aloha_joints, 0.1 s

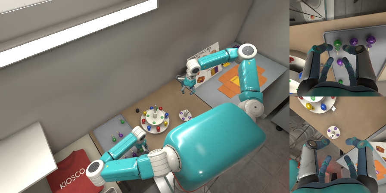R joints 110 58 -93 114 -68 76 -26, 392 -159 303, 0 0 -100, 16 -99 0, 56, tips 0 -35 123, 35 0 123, 0 34 123, -35 0 123. L joints 30 68 -54 141 59 -89 32, 259 282 84, 1 0 -100, -74 67 -1, 37, tips 0 25 123, 26 0 123, 0 -25 123, -26 0 123. Torso joints 503. Base. Camera -134 410 1163, 56 -26 -79, -45 -89 -3
[0.516, 1.190, -0.940, 2.464, 1.034, -1.545, 0.555, 0.30, 0.000, 0.025, 0.123, 0.026, 0.000, 0.123, 0.000, -0.025, 0.123, -0.026, 0.000, 0.123, 1.913, 1.006, -1.628, 1.996, -1.190, 1.322, -0.449, 0.44, 0.000, -0.035, 0.123, 0.035, 0.000, 0.123, 0.000, 0.034, 0.123, -0.035, 0.000, 0.123, 0.503, 0.000, 0.000, 0.000]

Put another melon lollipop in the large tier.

[0.509, 1.185, -0.947, 2.453, 1.022, -1.538, 0.550, 0.30, 0.000, 0.025, 0.123, 0.025, 0.000, 0.123, 0.000, -0.025, 0.123, -0.025, 0.000, 0.123, 1.913, 1.006, -1.628, 1.995, -1.190, 1.322, -0.449, 0.45, 0.000, -0.035, 0.123, 0.035, 0.000, 0.123, 0.000, 0.034, 0.123, -0.035, 0.000, 0.123, 0.503, 0.000, 0.000, 0.000]
